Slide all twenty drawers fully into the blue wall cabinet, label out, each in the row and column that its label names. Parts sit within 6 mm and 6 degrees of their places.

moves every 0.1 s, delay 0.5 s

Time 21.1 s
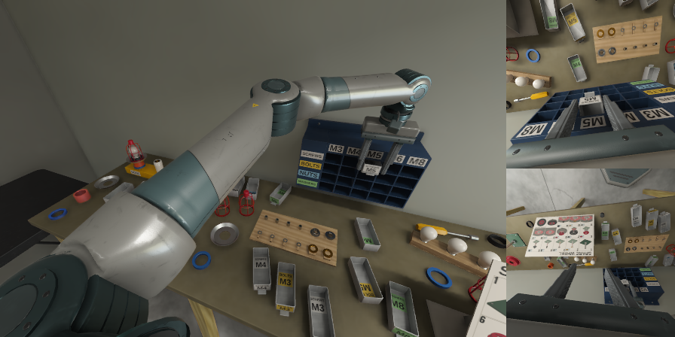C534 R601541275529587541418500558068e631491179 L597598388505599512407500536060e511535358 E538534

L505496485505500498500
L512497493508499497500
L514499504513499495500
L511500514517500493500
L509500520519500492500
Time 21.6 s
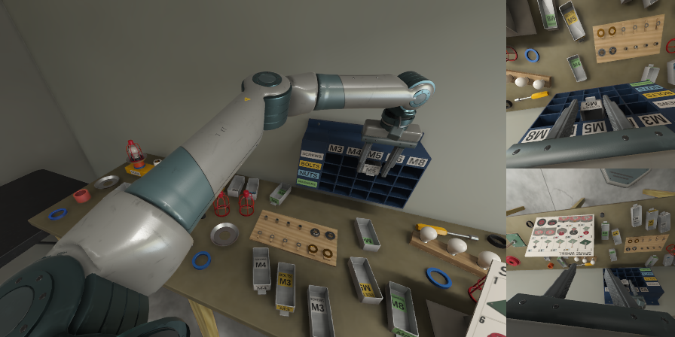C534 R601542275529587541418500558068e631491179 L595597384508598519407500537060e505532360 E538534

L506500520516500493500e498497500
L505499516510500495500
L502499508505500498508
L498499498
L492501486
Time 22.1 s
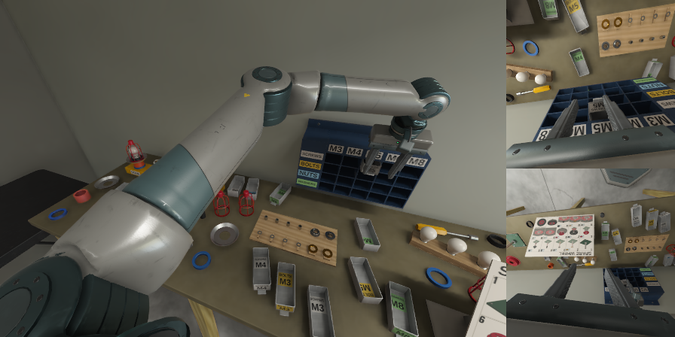C534 R601542275529587541418500558068e631491179 L600597383513592536407499536060e505530359 E538534

L485503473
L477507460
L471511450e486492504
L466515444e487493504
L464517443e490494503
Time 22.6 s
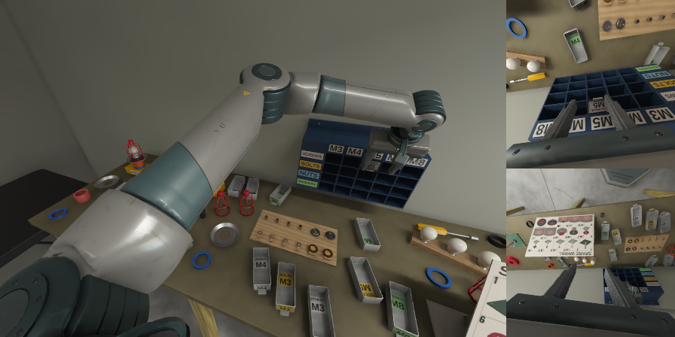C534 R601542275529587541418500558068e631491179 L602597388518587547407500536068e505529359 E538534

L462520442498498501500e494498502
L462522443497497501500e499501501
L461523443496496502500e502503500
L461523444496495502500e506505499
L461524444495495502500e509507498
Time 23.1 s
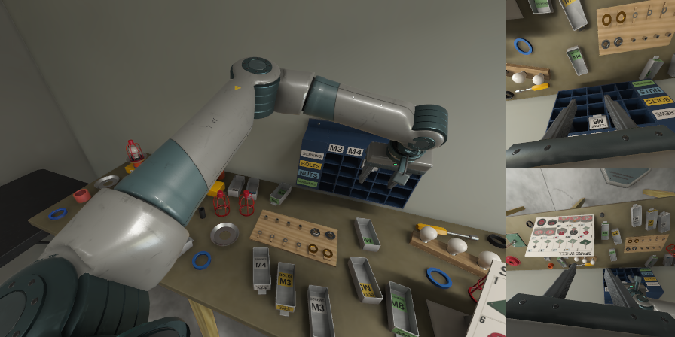C534 R601542275529587541418500558068e631491179 L593600372518586547407500536068e500526361 E538534

L461525444495494502500e513509497
L461527444495494502500e516511496
L461528444495494502500e519513495
L461528445494493502500e521516494
L462528445494493502500e523519494
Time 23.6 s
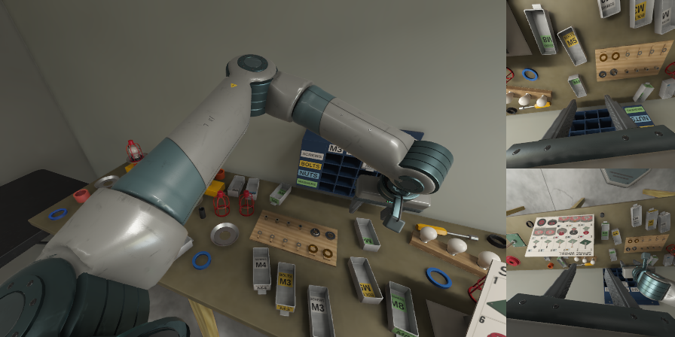C534 R601542275529587541418500558068e631491179 L578609348516588545405500532068e499525361 E538534

L462530446494493501500e526522491
L462532447495494501500
L464533450495495501500
L467534454496496501500
L472533461497497501500
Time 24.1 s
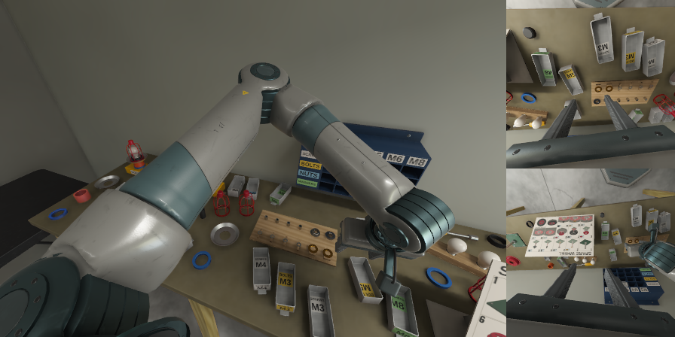C534 R601542275529587541418500558068e631491179 L563620326511591541403500524068e505529359 E538534

L478532470
L485527480
L491521489
L495513495
hold
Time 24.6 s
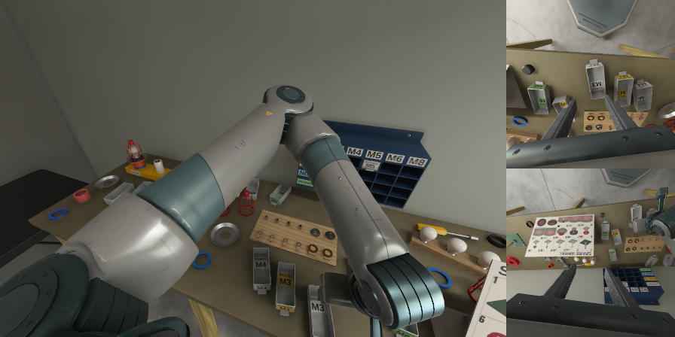C534 R601542275529587541418500558068e631491179 L547635303506594535401501516068e520543353 E538534

hold
hold
hold
L498508500
L498517500e501511501
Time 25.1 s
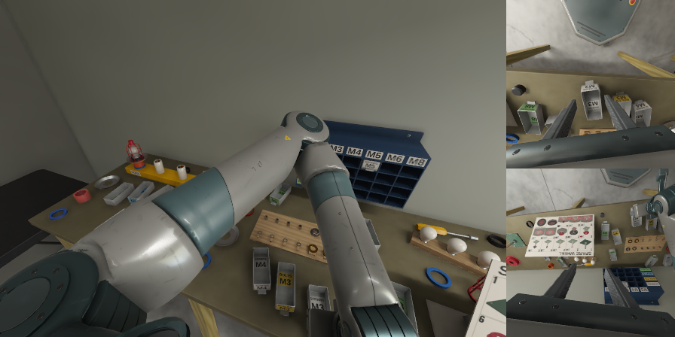C534 R601542275529587541418500558068e631491179 L542645296505594534401500514068e525552350 E538534

L498526500
L499529500
L499526500e499527501
L499520500e496527503
L498512500e493525505
L499506500e493519505
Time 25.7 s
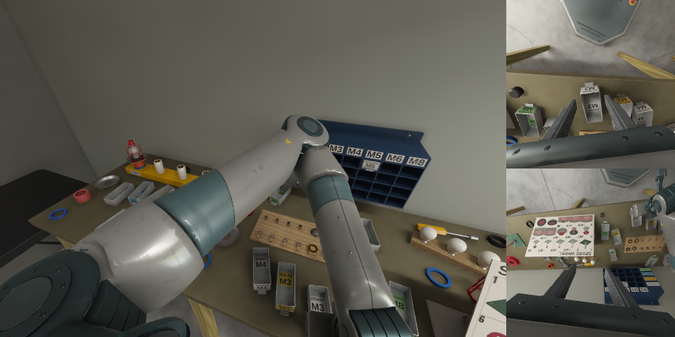C534 R601542275529587541418500558068e631491179 L542647296505594534401500514068e525554351 E538534

Le495512503
hold
hold
L499499500500500500472
hold
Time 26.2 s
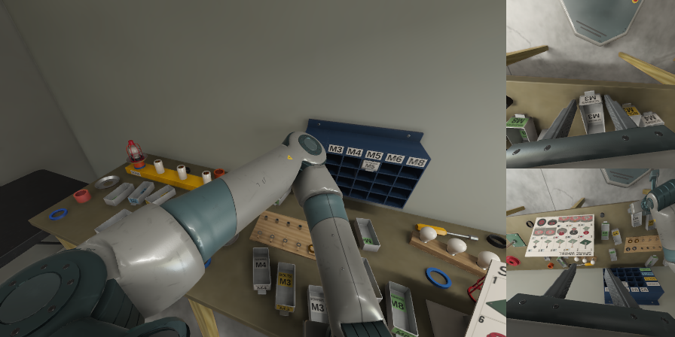C534 R601542275529587541418500558068e631491179 L542657296505594534401500515068e525564351 E538534

hold
hold
hold
hold
R497502504 L499493500
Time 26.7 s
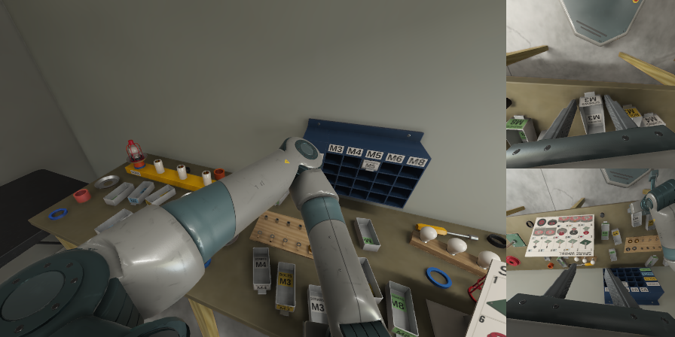C534 R601542275529587541418500558068e631491179 L542658296505594534401500515057e524567351 E538534

R495506509500499500500 L499485501
R492516516500497500500e501498518 L500471506
R490528522500496500500e504500524 L501460513
R490542525500494499500e507505529 L503450524501502500500
R489553525500494500500e511511534 L505446534501503500500
R490560522500493500500e514516536 L507445545502505500500
R491563520500494500500e515519537 L509448551502506499500
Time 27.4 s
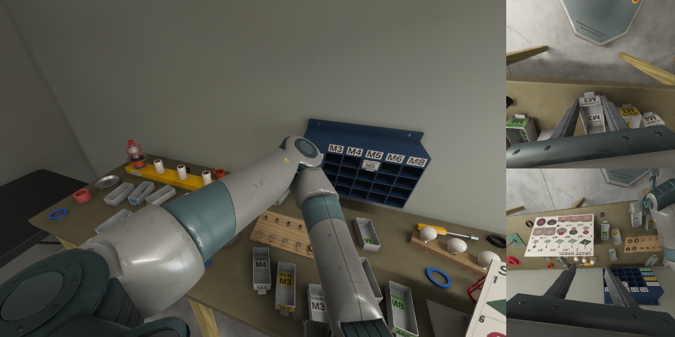C534 R601542277529587541418500558068e631491181 L542656296505594534401500515051e524565352 E538534

R492565517500494500500e515521538 L509451555503507499500
R492565515500495500500e514524540 L509455558503507499500
R493566514500496500500e515527542 L510457560503508499500
R493566512500496500500e515532543 L510460562503508499500
R494566512501496500500e514538544 L511462562503509499500
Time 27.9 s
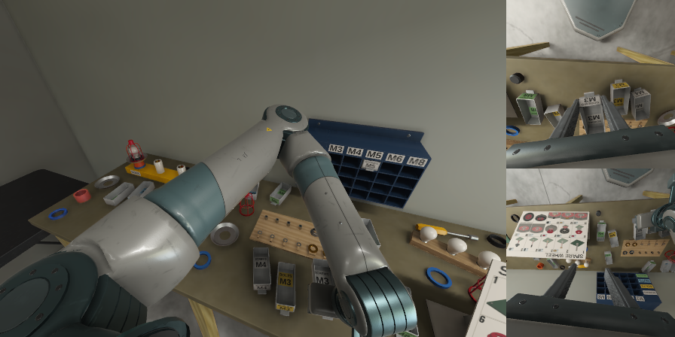C534 R598560286526587543414500552068e634493192 L544637306506594534402500517051e513547359 E538534

R494566510e514541543 L511463563504509499500
R495567510500497500500e513545543 L512465564504509499500
R495567508e513550541 L512467565504508499500
R496567507500498500500e511554538 L512470564503508498500
R496566506e510557534 L512474560503507498500
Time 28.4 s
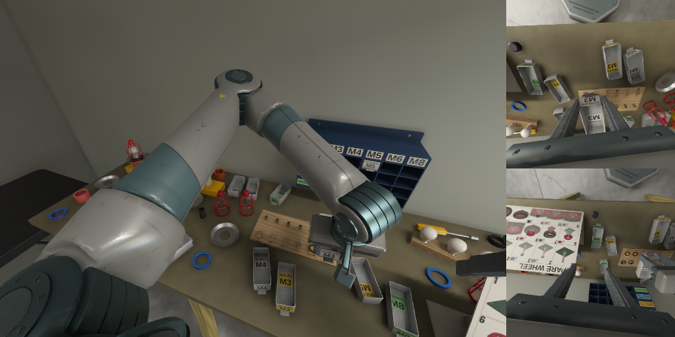C534 R596587293523587544411500546068e639502209 L549619330511593536404500528051e489532367 E538534

R497564505e509556529 L512480552502506499500
R497559504e506554524 L511486543502504499500
R498550502e504547518 L509491531
R499541501e503539512 L506495520
R499528500e502528507 L503497510
